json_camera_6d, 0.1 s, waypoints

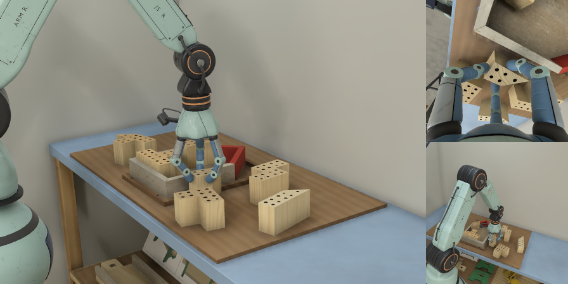R -28 70 1420, 4 95 31, 88 -18 43, 36, tips 0 -23 144, 25 12 146, -24 10 145. Base. Camera 576, -4 -95 -31
{"arm": {"position": [-0.028, 0.070, 1.420], "rotation": [-0.464, -0.253, 0.849, 0.885, -0.177, 0.431], "gripper": 0.036, "thumb": [0.000, -0.023, 0.144], "index": [0.025, 0.012, 0.146], "middle": [-0.024, 0.010, 0.145]}, "base": [0.000, 0.000, 0.000]}

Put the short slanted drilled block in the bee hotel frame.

{"arm": {"position": [-0.030, 0.030, 1.407], "rotation": [-0.463, -0.258, 0.848, 0.885, -0.180, 0.429], "gripper": 0.021, "thumb": [0.000, -0.014, 0.140], "index": [0.002, 0.003, 0.136], "middle": [-0.002, 0.006, 0.136]}, "base": [-0.001, 0.000, 0.000]}
